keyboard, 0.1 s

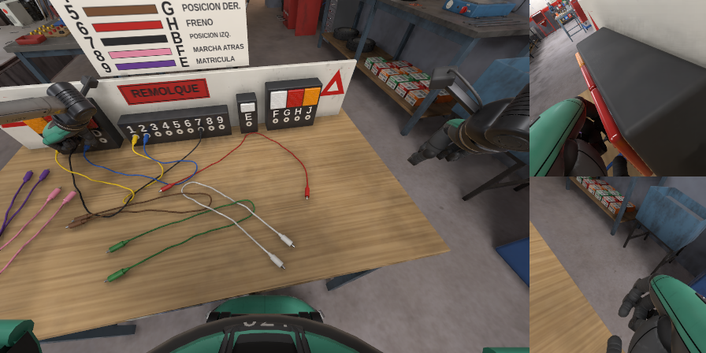R 345 311 302, -16 97 20, 77 0 64, 13, tips 17 27 106, 17 67 107, 6 44 74, -9 40 66, -21 39 59. L -556 401 431, -14 97 18, 99 14 5, 7, tips 17 -31 106, 18 -63 108, 7 -43 73, -10 -40 64, -22 -40 56. Base. Head 0 46. Camera 452, 0 79 61, 100 0 0

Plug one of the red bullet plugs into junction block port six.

R> x1 L> d14 r7 s9 z4 thumb 0 2 1 index 0 -2 0 ring 0 0 1 little 1 0 2
